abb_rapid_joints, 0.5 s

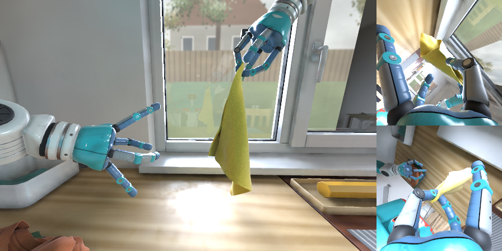R joints 117 60 -102 86 147 -63 144, 506 -128 362, 0 54 -84, -32 -80 -52, 0, tips 0 -8 121, 78 0 121, 0 4 119, -75 0 122. L joints 82 66 -104 126 -44 -22 37, 444 82 190, 47 -82 -32, 87 50 0, 38, tips 0 26 123, 96 0 108, 0 -26 123, -96 0 108. Torso joints 399. Base. Head 0 12. Camera 170 0 304, 98 0 -21, 0 -100 0
T_ROB_R: MoveAbsJ [117.3,59.8,-102.2,86.0,146.8,-63.2,144.3], vmax, fine, tool0;
T_ROB_R: g_MoveTo 0.0;
T_ROB_R: Set_thumb [0.0,-8.3,121.1];
T_ROB_R: Set_index [78.0,0.0,121.2];
T_ROB_R: Set_middle [0.0,3.9,119.2];
T_ROB_R: Set_ring [-75.0,0.0,121.9];
T_ROB_L: MoveAbsJ [82.3,65.9,-104.4,126.4,-44.2,-21.8,36.7], vmax, fine, tool0;
T_ROB_L: g_MoveTo 38.2;
T_ROB_L: Set_thumb [0.0,26.0,123.0];
T_ROB_L: Set_index [96.4,0.0,108.4];
T_ROB_L: Set_middle [0.0,-25.6,122.7];
T_ROB_L: Set_ring [-96.2,0.0,108.4];
Set_torso [398.7];
Set_base [0.0,0.0,0.0];
Set_head [0.0,11.9];

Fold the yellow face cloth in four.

T_ROB_R: MoveAbsJ [117.1,60.1,-102.2,86.2,147.2,-62.7,145.1], vmax, fine, tool0;
T_ROB_R: Set_thumb [0.0,6.6,111.3];
T_ROB_R: Set_index [77.7,0.0,121.3];
T_ROB_R: Set_middle [0.0,-15.7,104.3];
T_ROB_R: Set_ring [-75.1,0.0,121.8];
T_ROB_L: MoveAbsJ [82.9,65.5,-105.2,126.7,-42.9,-22.9,36.1], vmax, fine, tool0;
T_ROB_L: g_MoveTo 38.1;
T_ROB_L: Set_thumb [0.0,26.4,123.1];
T_ROB_L: Set_index [96.5,0.0,108.7];
T_ROB_L: Set_middle [0.0,-26.1,123.2];
T_ROB_L: Set_ring [-95.8,0.0,109.0];
Set_base [0.2,0.0,0.0];
